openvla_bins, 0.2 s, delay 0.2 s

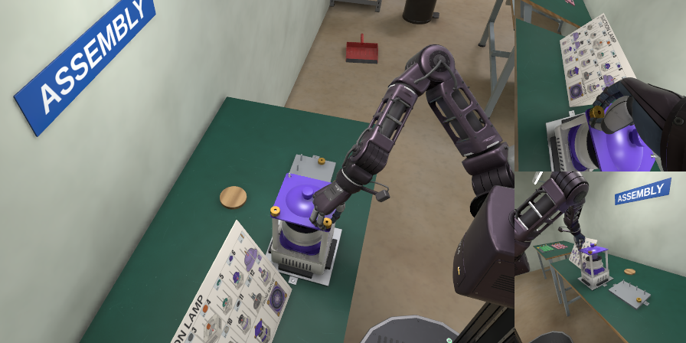R 172 125 1045, 4 66 75, -92 32 -23, 18, tips 12 24 104, 20 53 105, 5 55 105, -8 36 47, -18 35 42. Base. Camera 1124, -3 -67 -74

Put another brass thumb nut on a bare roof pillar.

127 128 128 132 183 191 8 128 128 128 128 128 128 128 128 128 128 128 128 128 128 128 128 128 128
